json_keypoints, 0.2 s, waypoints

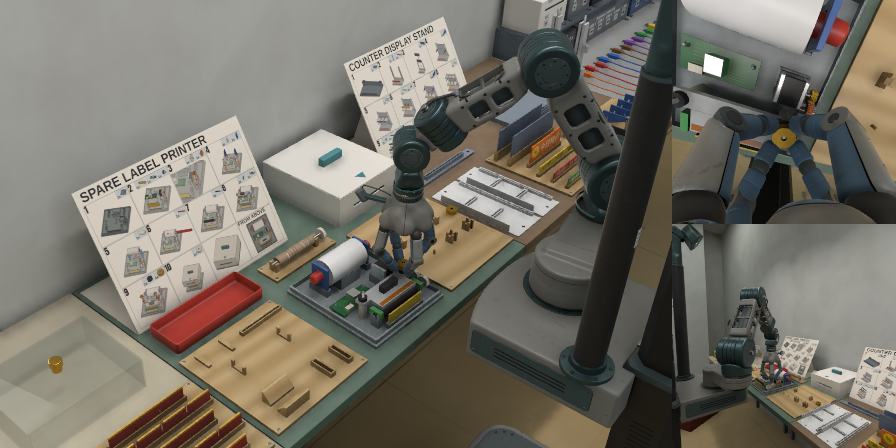R 380 63 75, -1 0 -100, -49 -87 0, 24, tips 0 -21 157, 21 0 157, 0 22 157, -22 0 157. Base. Camera -374 1217 1130, 51 -64 -58, -77 -64 2
{"arm": {"points": [380.8, 63.0, 194.5, 390.8, 82.1, 74.4, 369.0, 43.8, 74.6], "thumb": [0.0, -21.3, 157.0], "index": [21.3, 0.0, 157.2], "middle": [0.0, 21.8, 157.3], "ring": [-21.8, 0.0, 157.4]}, "base": [0.0, 0.0, 0.000]}

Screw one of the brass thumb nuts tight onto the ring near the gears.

{"arm": {"points": [380.6, 62.2, 194.5, 380.0, 87.3, 74.5, 378.1, 37.5, 74.4], "thumb": [0.0, -24.3, 157.0], "index": [24.2, 0.0, 157.1], "middle": [0.0, 24.6, 157.1], "ring": [-24.7, 0.0, 157.2]}, "base": [0.2, 0.0, 0.000]}
